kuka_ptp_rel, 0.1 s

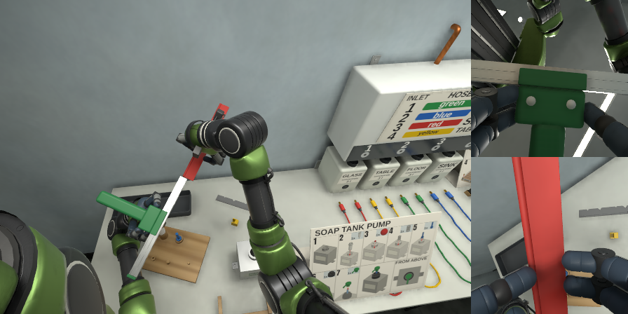R joints -42 35 113 24 -88 143, 509 219 1235, 38 29 -88, -3 -94 -33, 20, tips 0 -19 130, 12 18 131, -12 18 131. L joints 42 -5 92 138 -102 -157, 323 297 1169, -37 -64 67, 92 -17 35, 53, tips 0 36 145, 12 -34 146, -12 -34 146. Torso joints 683. Base. Camera 111 22 1689, 66 16 -73, 24 -97 0

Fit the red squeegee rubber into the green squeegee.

R: PTP_REL {A1 -0.16, A2 -0.24, A3 0.34, A4 -0.14, A5 -0.06, A6 0.12}
R: GRIP(5.7)
L: GRIP(38.2)
